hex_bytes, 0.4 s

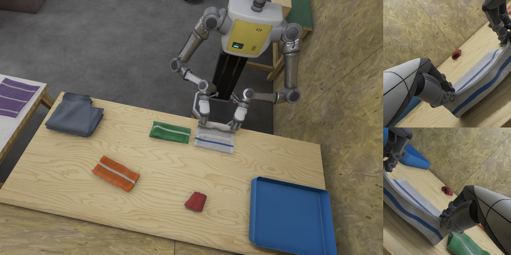R 160 1054 532, -7 92 -40, 1 -40 -92, 0, tips 17 42 135, 26 55 136, 5 55 136, -11 51 132. L 354 1054 497, -7 92 -39, 33 39 86, 0, tips 17 -39 135, 25 -52 135, 8 -55 137, -11 -51 131. Base. Camera 1150, 7 90 42, 100 -8 0

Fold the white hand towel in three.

793A428D0B44898807FFF8008008008008008008008008008008008007965B78C64E8894802FFF800800800800800800800800800800800800800800800
